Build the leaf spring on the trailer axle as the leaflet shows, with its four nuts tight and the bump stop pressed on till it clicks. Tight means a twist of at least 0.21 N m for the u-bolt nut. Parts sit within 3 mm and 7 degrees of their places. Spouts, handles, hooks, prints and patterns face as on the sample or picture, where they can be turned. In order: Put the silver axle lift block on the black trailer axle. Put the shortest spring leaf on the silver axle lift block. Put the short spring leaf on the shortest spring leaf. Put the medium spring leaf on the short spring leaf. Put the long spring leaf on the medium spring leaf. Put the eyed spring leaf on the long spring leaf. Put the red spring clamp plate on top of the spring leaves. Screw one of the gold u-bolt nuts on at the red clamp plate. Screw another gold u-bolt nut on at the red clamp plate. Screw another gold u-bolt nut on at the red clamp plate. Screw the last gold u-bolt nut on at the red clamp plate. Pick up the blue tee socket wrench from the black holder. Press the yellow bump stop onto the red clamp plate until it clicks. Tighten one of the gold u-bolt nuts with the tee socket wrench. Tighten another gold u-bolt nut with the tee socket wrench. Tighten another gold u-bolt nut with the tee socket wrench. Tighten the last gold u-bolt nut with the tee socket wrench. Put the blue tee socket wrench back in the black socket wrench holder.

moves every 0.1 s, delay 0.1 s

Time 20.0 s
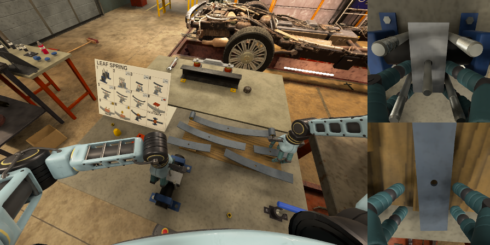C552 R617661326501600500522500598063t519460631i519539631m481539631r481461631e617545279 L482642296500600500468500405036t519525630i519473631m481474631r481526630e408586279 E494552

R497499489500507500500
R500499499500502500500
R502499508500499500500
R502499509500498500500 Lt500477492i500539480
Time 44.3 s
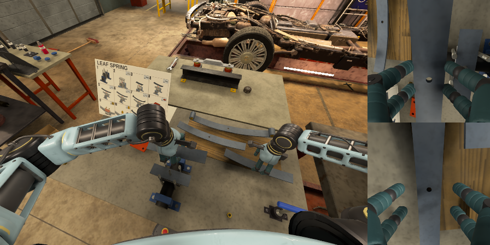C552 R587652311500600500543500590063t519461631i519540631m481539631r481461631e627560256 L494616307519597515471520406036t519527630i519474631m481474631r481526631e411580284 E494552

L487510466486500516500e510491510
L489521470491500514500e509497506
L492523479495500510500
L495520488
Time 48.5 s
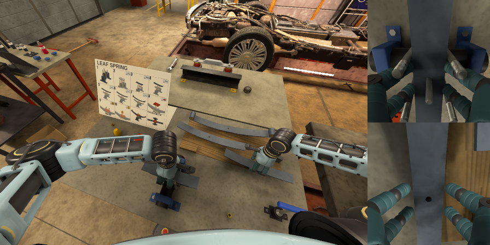C552 R587660311500600500543500590047t519467631i519531630m481530630r481469630e625564258 L489638294499600500468500405036t519527630i519474631m481474631r481526631e414584284 E494552

hold
hold
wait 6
Rt500505500i500495500m500495500r500505500 L500501499t500489497i500518494m500518494r500481494
L500500499t500499500i500500499m500499500r500499500
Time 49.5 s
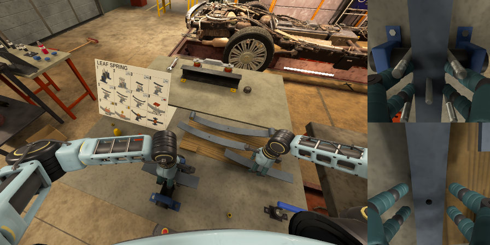C552 R587661311500600500543500590052t519466631i519534631m481534631r481466631e625565259 L489638294499600500468500405036t519527630i519474631m481474631r481526631e414584284 E494552

Rt500505500i500495500r500505500 Lt500502500i500498500m500498500r500502500
R500500499t500505500i500495500m500495500r500505500 L500498499t500504500i500496500m500496500r500504500
Rt500505500i500495500m500495500r500505500 L500493499t500511500i500489500m500489500r500510500
Rt500501500i500495500r500505500 L499486499t500525500i500474499m500475499r500525499
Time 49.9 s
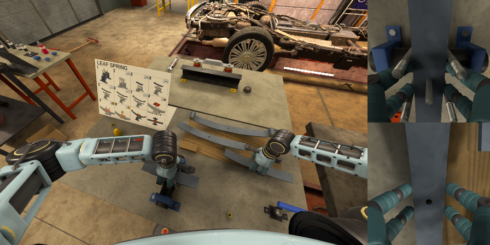C552 R587661311500600500543500590041t519472631i519529631m481529631r481471631e625565259 L489638294499600500468500405042t518530630i519472631m481471631r481530631e414584284 E494552

R500499499t500504499i500494499m500494499r500506498 L499476499t500533499i500466498m500475500r500525500
Rt500513497i500481495m500480495r500520494 L499468499t500519500i500478499m500483500r500518500
Rt500522493i500468488m500468488r500532487 L498462500501499500500t500504500i500492500r500508500
Rt500524491i500465484m500465484r500535484 L495461503501498498500i500501501
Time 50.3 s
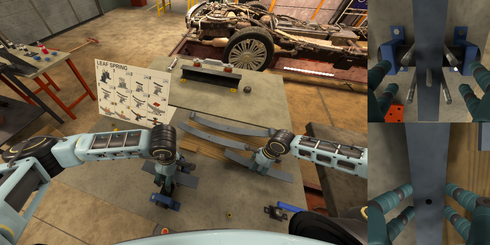C552 R587661311500600500543500590037t519473631i519527631m481527631r481473631e625565259 L489630294499600500468500405102t518560631i519442630m481447631r481554631e413581285 E494552

Ri500466485m500466485 L487465510503495493500i500503501
R500498499r500534485 L478472518504492488500t500498500
R499493499t500522492 L472482524506491484500
R498486499 L470490526507490482500
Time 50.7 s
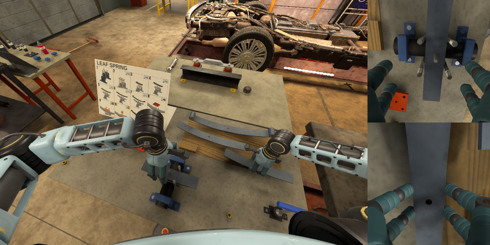C552 R587661311500600500543500590036t519474630i519526631m481526631r481474631e625565259 L484619299508600504475506403095t518556631i519444631m481445631r481555631e407577284 E494552

R492474498504500501500 L467497529508489484500
R485463496507499502500 L464501531510486488500
R476460493512499506500 L461505534510484494500
R469458491514499511500 L460508536510482500500
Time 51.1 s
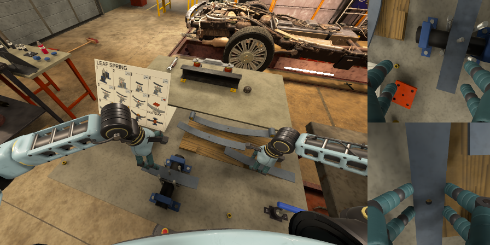C552 R584653310498600505543496590036t519474630i519526631m481526631r481474631e626561256 L474618309524596515490518402094t518555631i519444631m481445631r481555631e392575271 E494552

R462462490511498515500 L460509538508480505500
R454465490506497517500 L461510538507480507500
R446468490498497515500 L462511538506480508500
R440469490492497512500 L462511538505479508500
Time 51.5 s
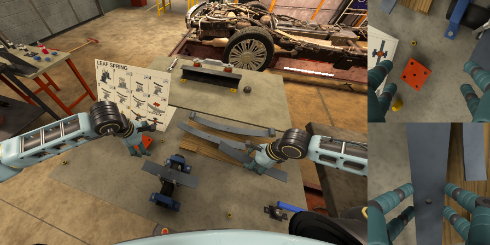C552 R571642308482597516542493591036t519474630i519526631m481526631r481474631e628553250 L461621323515595528511527404094t518555631i519444631m481445631r481555631e388574267 E494552

R436471490489496508500 L460512540504479505500
R434473489488495504500e487533541 L457513542503478502500
R433473488489496502500e480534549 L455513544503479499500
R433473488491496501500 L454513545503479498500
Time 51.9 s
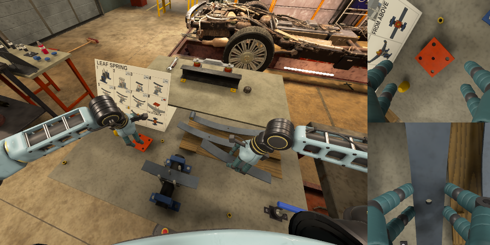C552 R550633305473596503538507592036t519474630i519526631m481526631r481474631e626560258 L447625337503594534532531411094t518555631i519444631m481445631r481555631e389574267 E494552

R434473488493496500500 L454513545503480498500
R434474488496496500500 L454513544502481498500
R434474487498497501500 L457513542503483498500
R434475487500498501500 L462511538503486498500
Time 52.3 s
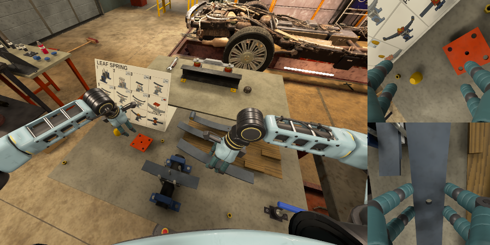C552 R528625301473596494534515593036t519474630i519526631m481526631r481474631e616571276 L432630352497593536552532421094t518555631i519444631m481445631r481555631e390575268 E494552

R434477487502498498500 L471508529503490499500
R436480487504498494500e429511550 L480505519503494499500
R440485487506498488500e417504547 L490503510
R446492488506499483500e412496540 L496501503502498500500
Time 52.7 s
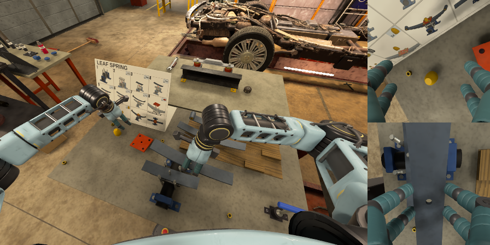C552 R506618297478597496532512594036t519474630i519526631m481526631r481474631e596578293 L422633362495592538562533428094t518555631i519444631m481445631r481555631e393576271 E494552

R453504489504499482500e418496527
R461514491502499484500e432499515
R474518493e457502505
R488516496501499496500
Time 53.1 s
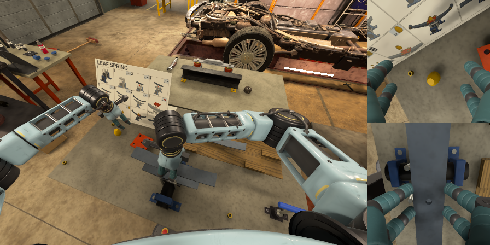C552 R491621294498600499532501595036t519474630i519526631m481526631r481474631e569578304 L422633363494592539562534430094t518555631i519444631m481445631r481555631e394576271 E494552

R497510498 L502498499
R501504498
hold
hold
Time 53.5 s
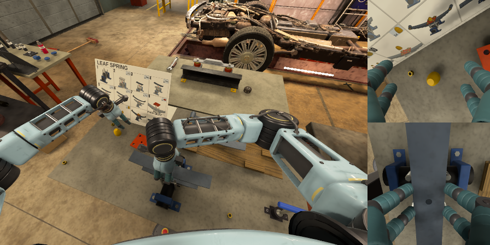C552 R489625294500600500532500595036t519474630i519526631m481526631r481474631e564579304 L422633363494592539562534429094t518555631i519444631m481445631r481555631e394576271 E494552

hold
hold
R502499499
R502500498
